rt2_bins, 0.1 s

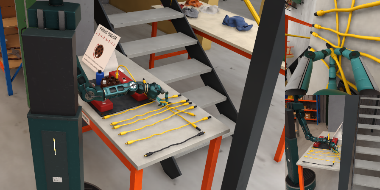R 314 -547 882, 20 -67 -71, -20 68 -70, 12, tips 0 -13 151, 12 7 151, -14 8 152. Base. Camera -1489 -390 1952, 87 -1 -50, 2 -100 6

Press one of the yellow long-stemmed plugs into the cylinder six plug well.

0 129 127 130 130 129 125 255 128 128 128 128 128 128 128 128 128 128 128 128
